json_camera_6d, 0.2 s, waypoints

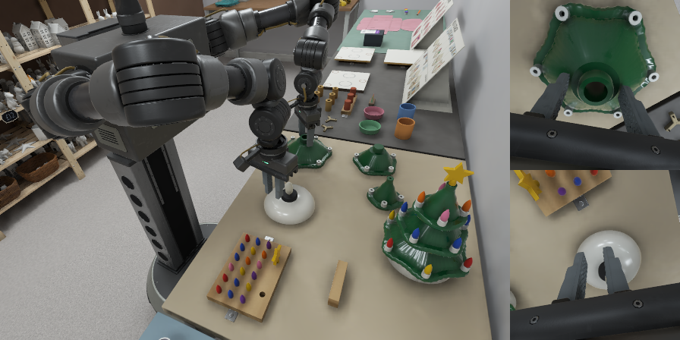R 48 52 729, 8 77 64, -77 -36 53, 22. L 178 -114 1016, 8 77 63, -25 -60 76, 63. Base. Camera 1460, -8 -77 -63
{"right": {"position": [0.048, 0.052, 0.729], "rotation": [-0.634, 0.530, -0.563, -0.770, -0.358, 0.529], "gripper": 0.022}, "left": {"position": [0.178, -0.114, 1.016], "rotation": [-0.966, 0.214, -0.145, -0.247, -0.601, 0.760], "gripper": 0.063}, "base": [0.000, 0.000, 0.000]}

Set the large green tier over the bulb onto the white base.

{"right": {"position": [0.023, 0.097, 0.708], "rotation": [-0.240, 0.633, -0.736, -0.968, -0.097, 0.232], "gripper": 0.020}, "left": {"position": [0.178, -0.114, 1.017], "rotation": [-0.966, 0.214, -0.145, -0.247, -0.600, 0.761], "gripper": 0.063}, "base": [0.000, 0.000, 0.000]}
